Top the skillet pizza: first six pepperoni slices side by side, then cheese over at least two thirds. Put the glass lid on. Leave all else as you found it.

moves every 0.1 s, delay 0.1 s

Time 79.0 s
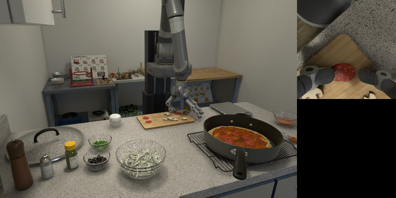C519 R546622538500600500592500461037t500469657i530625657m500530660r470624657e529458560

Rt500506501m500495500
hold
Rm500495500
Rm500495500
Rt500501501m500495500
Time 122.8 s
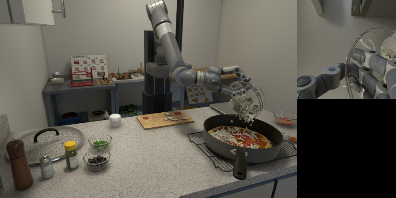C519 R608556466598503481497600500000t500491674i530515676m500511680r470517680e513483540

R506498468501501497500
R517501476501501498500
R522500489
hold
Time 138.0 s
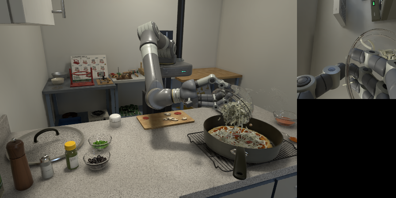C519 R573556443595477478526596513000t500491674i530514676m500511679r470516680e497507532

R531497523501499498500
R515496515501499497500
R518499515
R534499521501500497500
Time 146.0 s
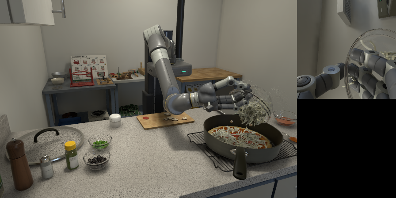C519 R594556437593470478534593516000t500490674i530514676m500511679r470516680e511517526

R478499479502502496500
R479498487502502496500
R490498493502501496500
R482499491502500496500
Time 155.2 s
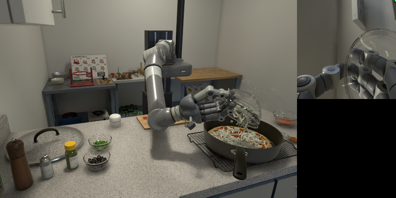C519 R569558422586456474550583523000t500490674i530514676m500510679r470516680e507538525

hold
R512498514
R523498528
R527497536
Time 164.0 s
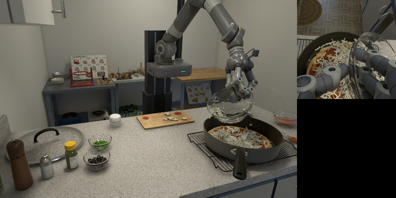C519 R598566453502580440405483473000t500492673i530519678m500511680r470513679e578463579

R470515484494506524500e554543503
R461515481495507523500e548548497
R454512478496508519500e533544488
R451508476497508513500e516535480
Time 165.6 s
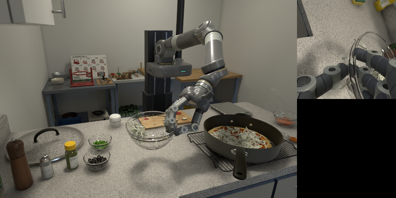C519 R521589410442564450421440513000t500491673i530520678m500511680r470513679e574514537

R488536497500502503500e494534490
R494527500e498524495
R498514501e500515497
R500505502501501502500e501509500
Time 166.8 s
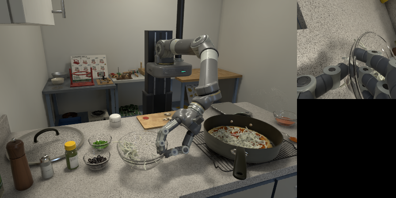C519 R516604408440563451423438515000t500491673i530519678m500511680r470512679e571524533

hold
hold
hold
hold
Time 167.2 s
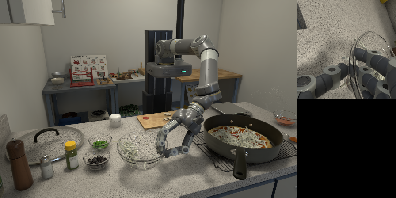C519 R516603408440563451423438515000t500491673i530519678m500511680r470513679e571524533

hold
hold
hold
hold
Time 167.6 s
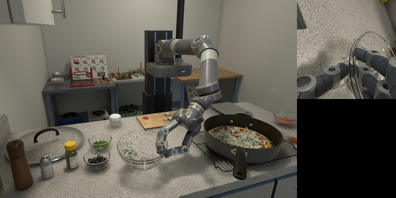C519 R516603408440563451423438515000t500491673i530519678m500511680r470513679e571525533

hold
hold
hold
hold
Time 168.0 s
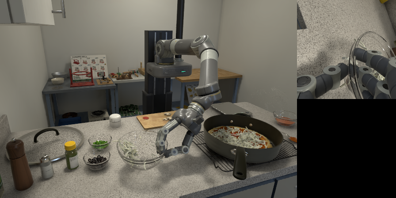C519 R516603408440563451423438515000t500491673i530519678m500511680r470513679e571525533

hold
hold
hold
hold
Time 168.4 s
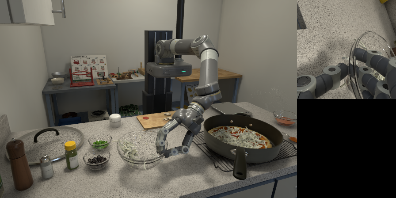C519 R516603408440563451423438515000t500491673i530519678m500511680r470513679e571525533

hold
hold
hold
hold
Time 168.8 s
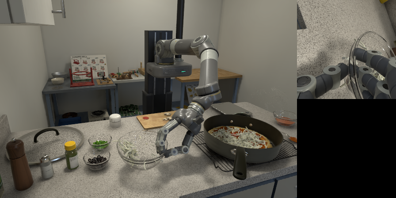C519 R516603408440563451423438515000t500491673i530519678m500511680r470513679e571525533

hold
hold
hold
hold
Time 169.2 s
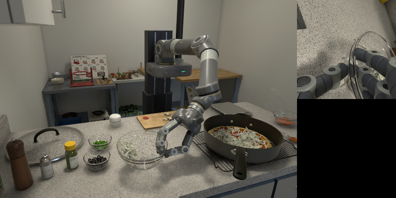C519 R516603408440563451423438515000t500491673i530519678m500511680r470513679e571525533

hold
hold
hold
hold
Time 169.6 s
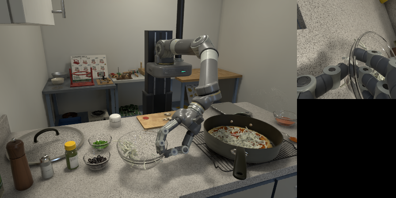C519 R516603408440563451423438515000t500491673i530519678m500511680r470513679e571525533

hold
hold
hold
hold
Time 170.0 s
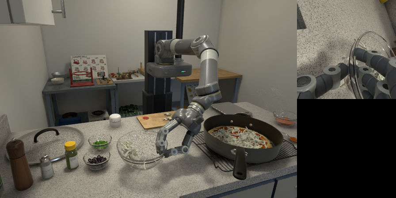C519 R516603408440563451423438515000t500491673i530519678m500511680r470513679e571525533

R501509502
R500515502
R500516503
R501511502
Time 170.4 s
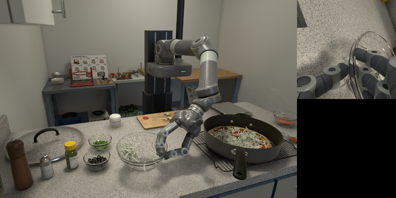C519 R516607408440563451423438515000t500491673i530519678m500511680r470513679e571528533

R501509503
R501509503
hold
hold
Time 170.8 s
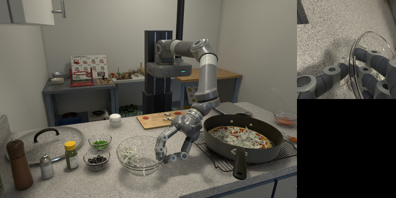C519 R516610408440563451423438515000t500491673i530519678m500511680r470513679e571529533

hold
hold
hold
hold
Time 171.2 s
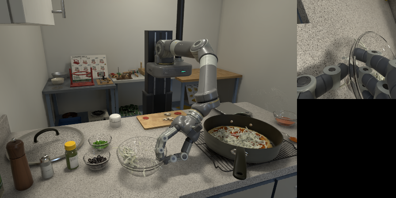C519 R516610408440563451423438515000t500491673i530519678m500511680r470513679e571530533

hold
hold
hold
hold
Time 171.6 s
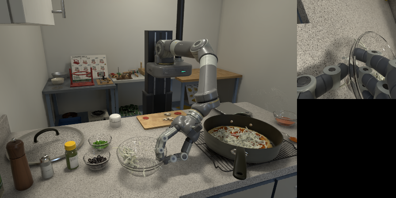C519 R516610408440563451423438515000t500491673i530519678m500511680r470513679e571529533

hold
hold
hold
hold
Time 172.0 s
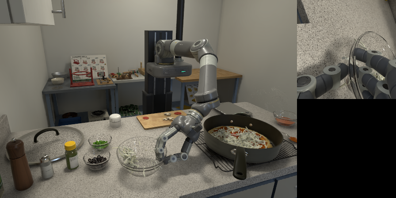C519 R516610408440563451423438515000t500491673i530519678m500511680r470513679e571529533

hold
hold
hold
hold
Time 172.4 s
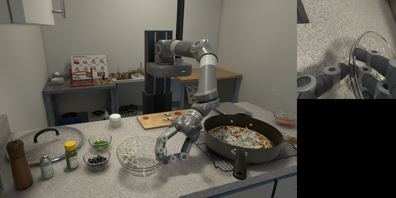C519 R516610408440563451423438515000t500491673i530519678m500511680r470513679e571529533

R501503502500500503500t500522487i500485494m500482491r500483492
Rt500507495i500494497m500495496r500495496
Rt500486502i500506500m500511499r500511499
Rt500476502i500512500m500520499r500516499
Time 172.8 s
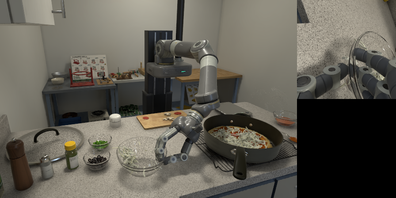C519 R516611408439562450424437515000t500491673i530519678m500511679r470513679e571531533

Rt500474503i500512501m500519499r500521501
Rm500513500r500512501
Rt500493501i500503501
Rt500499500m500502500r500501500
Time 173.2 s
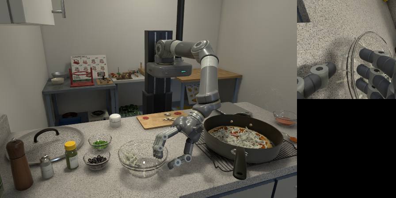C519 R516611408438561451425436515041t500466676i530532678m500531678r470531678e572531533

R500496501
R502486502
R503475503i500500499
R503465504e503470505
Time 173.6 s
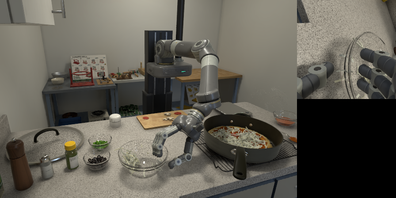C519 R516609409438561451425436515043t500466676i530532679m500532678r470532678e573529533

R499461505500501499500e501467505
R489461506500502497500
R474469506500504496500
R455484506499505494500
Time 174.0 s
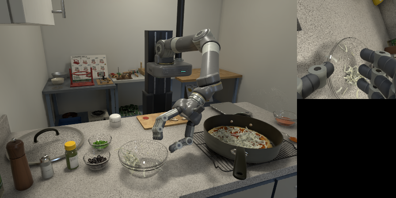C519 R515592411439562451424437516043t500466676i530532678m500532678r470532678e573515536

R443497506499506492500
R441500508498507491500
R442499510498507491500
R443498513498507491500
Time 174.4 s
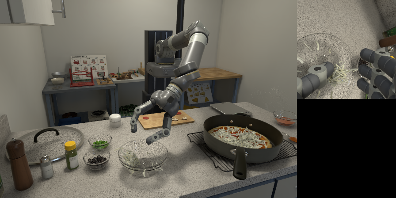C519 R489588414442569456419448526043t500466676i530532678m500532678r470532678e556505532

R442498514497507491500
R443500516496507491500
R444500518496507492500
R444498520496507492500
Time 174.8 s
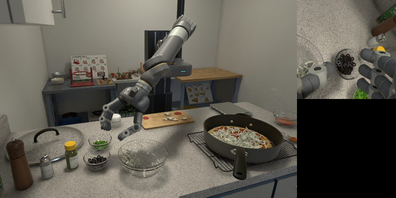C519 R467588419447574459416459536043t500466676i530532678m500532678r470532678e542500530

R445499522496507492500
R445499524495507492500
R447499525495507492500
R448499527494507492500
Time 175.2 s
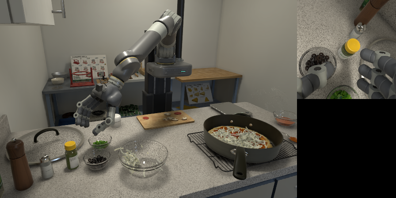C519 R439588429452578460417474549043t500466676i530532678m500532678r470532678e519493533

R449500528494507493500
R449500531494507493500
R450500532493507493500
R451502534493507493500
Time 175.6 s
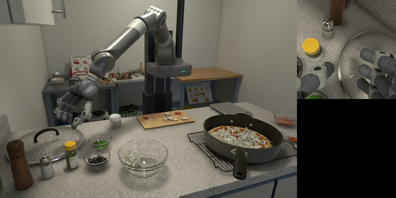C519 R416588442457580458421488560043t500466676i530532678m500532678r470532678e499488540

R455502533493506494500
R461502530494506495500e462495525
R469502526495505496500
R478501519496503497500
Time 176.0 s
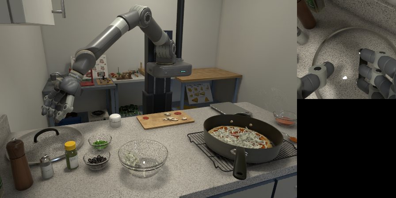C519 R396589455459579454426501568043t500466676i530532678m500532678r470532678e483486550

R486501512498502498500
R494501505499501499500
R499501501
hold
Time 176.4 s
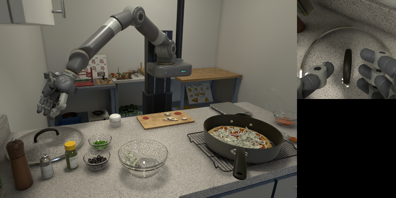C519 R391590460460579453428505569043t500466676i530532678m500532678r470532678e479486553

hold
hold
hold
hold
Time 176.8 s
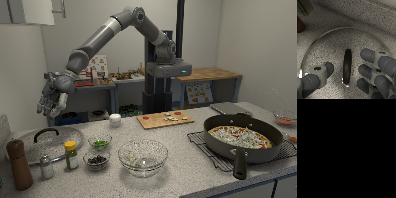C519 R391590460460579453428505569043t500466676i530532678m500532678r470532678e479486553

R500500499
hold
hold
hold
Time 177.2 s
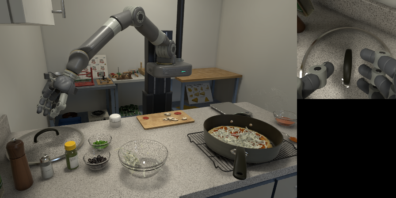C519 R391590459460579453428505569043t500466676i530532678m500532678r470532678e479486553

hold
hold
hold
hold
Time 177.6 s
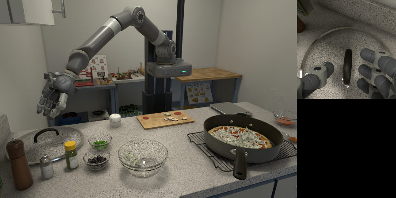C519 R391590459460579453428505569043t500466676i530532678m500532678r470532678e479486553

hold
hold
hold
hold
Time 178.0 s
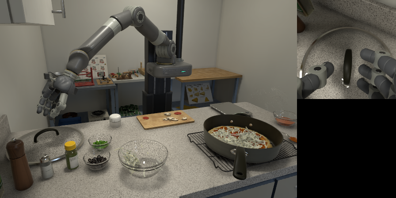C519 R391590459460579453428505569043t500466676i530532678m500532678r470532678e479486553

hold
hold
hold
hold
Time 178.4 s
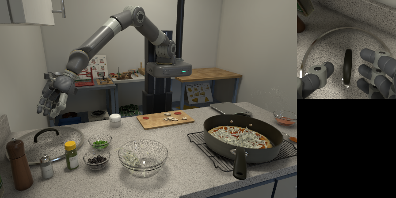C519 R391590459460579453428505569043t500466676i530532678m500532678r470532678e479486553

hold
hold
hold
hold
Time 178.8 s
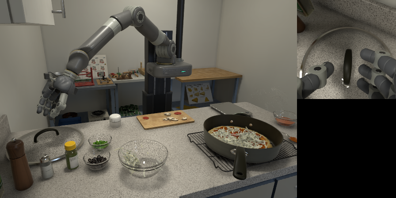C519 R391590459460579453428505569043t500466676i530532678m500532678r470532678e479486553

hold
hold
hold
hold
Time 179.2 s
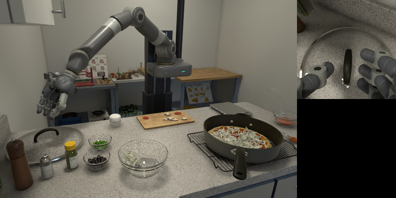C519 R391590459460579453428505569043t500466676i530532678m500532678r470532678e479486553

hold
hold
hold
hold
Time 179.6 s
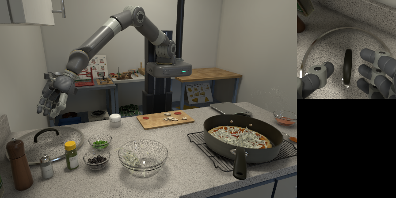C519 R391590459460579453428505569043t500466676i530532678m500532678r470532678e479486553

hold
hold
hold
hold
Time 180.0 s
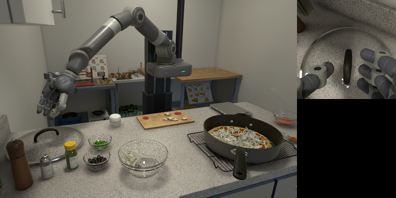C519 R391590459460579453428505569043t500466676i530532678m500532678r470532678e479486553

hold
hold
hold
hold
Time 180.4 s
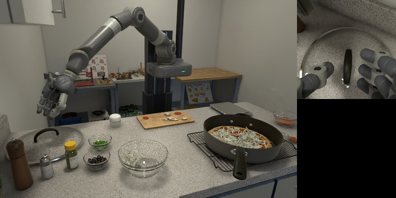C519 R391590459460579453428505569043t500466676i530532678m500532678r470532678e479486553

hold
hold
hold
hold
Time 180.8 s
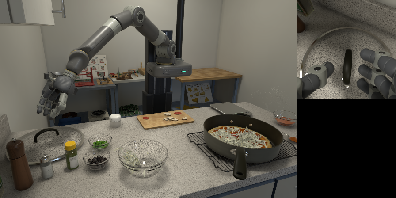C519 R391590459460579453428505569043t500466676i530532678m500532678r470532678e479486553

hold
hold
hold
hold
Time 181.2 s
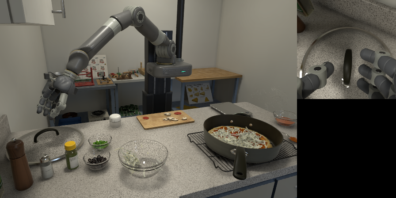C519 R391590459460579453428505569043t500466676i530532678m500532678r470532678e479486553

hold
hold
hold
hold
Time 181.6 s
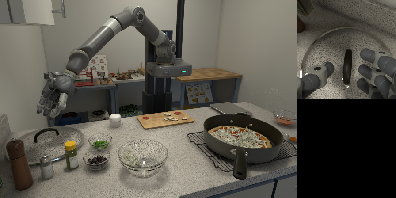C519 R391590459460579453428505569043t500466676i530532678m500532678r470532678e479486553

hold
hold
hold
hold
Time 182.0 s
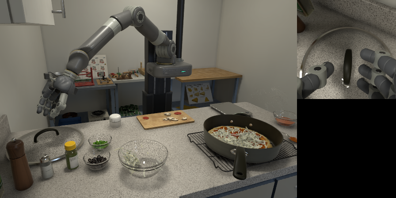C519 R391590459460579453428505569043t500466676i530532678m500532678r470532678e479486553

hold
hold
hold
hold
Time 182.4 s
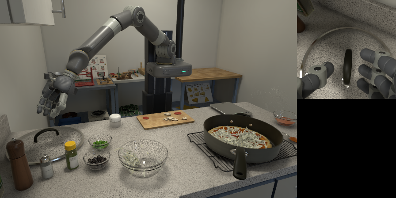C519 R391590459460579453428505569043t500466676i530532678m500532678r470532678e479486553

hold
hold
hold
hold
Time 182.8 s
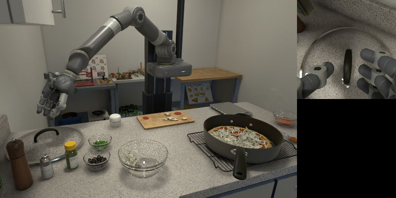C519 R391590459460579453428505569043t500466676i530532678m500532678r470532678e479486553

hold
hold
hold
R495508495
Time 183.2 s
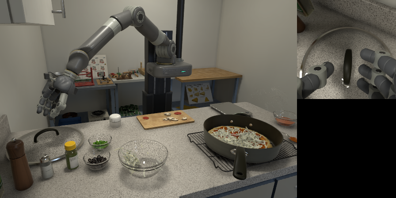C519 R391590459460579453428505569043t500466676i530532678m500532678r470532678e479486553

R489515490
R487521488501499501500
R489522489
R494523493
